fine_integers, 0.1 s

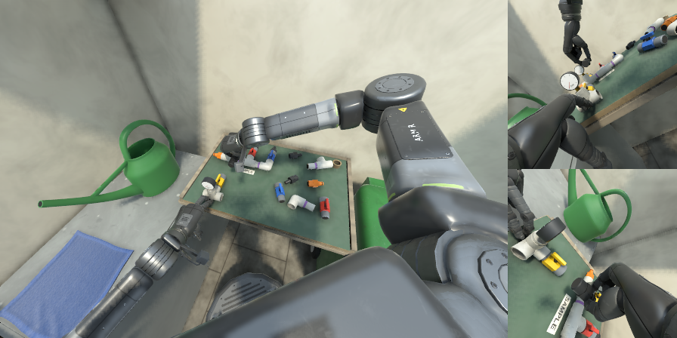R 530 -125 124, 28 -25 -93, 65 76 0, 1, tips 16 36 124, 16 60 125, 6 45 63, -10 43 56, -22 42 51. L 380 47 16, 36 -23 -91, -76 49 -42, 96, tips 15 12 123, 23 -106 124, 6 -106 125, -10 -40 66, -22 -39 60. Base. Head -20 49. Camera 65 -27 602, 61 -23 -76, -35 -94 0
53008,-12508,12414,9644,26030,-1925,117,1552,3613,12358,1617,5980,12508,649,4481,6271,-1049,4337,5575,-2208,4203,5105,37972,4653,1639,-13788,25276,-5576,9600,1502,1229,12298,2323,-10596,12421,630,-10642,12497,-975,-4043,6635,-2169,-3919,6011,0,0,0,-3570,8634

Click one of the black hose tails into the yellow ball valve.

55785,-9596,11626,9480,26112,-1793,31,1809,5113,11854,1864,4463,11985,647,4486,6267,-1024,4283,5582,-2167,4203,5119,37996,4703,1633,-13787,25280,-5585,9600,1501,1201,12308,2329,-10592,12429,634,-10627,12498,-974,-4060,6657,-2142,-3953,6044,-4,1,1,-3570,8635
